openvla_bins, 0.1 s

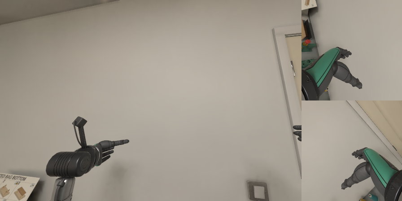R 401 83 264, -62 16 77, 79 7 61, 96, tips 15 -12 123, 21 106 124, 4 106 125, -13 107 122, -28 104 102. L -145 191 445, 63 10 77, 74 -39 -55, 96, tips 15 12 123, 21 -106 124, 4 -106 125, -13 -107 122, -28 -104 102. Base. Head 4 -9. Camera 679, 0 -99 14

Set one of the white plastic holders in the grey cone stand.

128 128 128 128 128 128 255 128 128 128 128 128 128 128 128 128 128 128 128 128 128 128 128 128 128 128 128 128 255 128 128 128 128 128 128 128 128 128 128 128 128 128 128 128 135 127 128 128 128
